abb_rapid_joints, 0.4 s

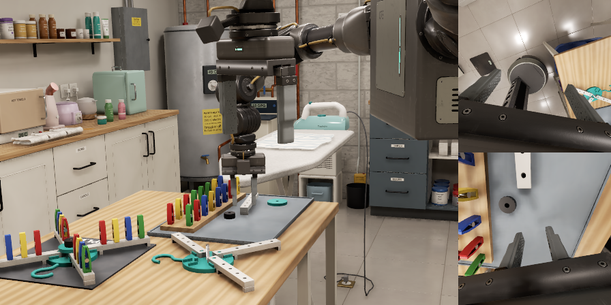R joints 84 62 -114 112 -64 -13 47, 404 -418 68, 0 0 -100, -100 -2 0, 38. L joints 137 48 -120 136 -73 25 -150, 384 311 355, 0 0 -100, 60 -80 0, 110. Torso joints 837. Base. Camera 400 1124 469, 2 -98 -17, -100 -2 -3
T_ROB_R: MoveAbsJ [84.0,61.9,-113.7,112.1,-63.5,-13.2,46.6], vmax, fine, tool0;
T_ROB_R: g_MoveTo 37.8;
T_ROB_L: MoveAbsJ [136.7,47.9,-120.1,135.8,-72.8,25.5,-149.6], vmax, fine, tool0;
T_ROB_L: g_MoveTo 110.0;
Set_torso [837.5];
Set_base [0.0,0.0,0.0];

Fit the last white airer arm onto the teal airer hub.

T_ROB_R: MoveAbsJ [83.4,72.0,-112.5,102.7,-62.2,-8.3,35.9], vmax, fine, tool0;
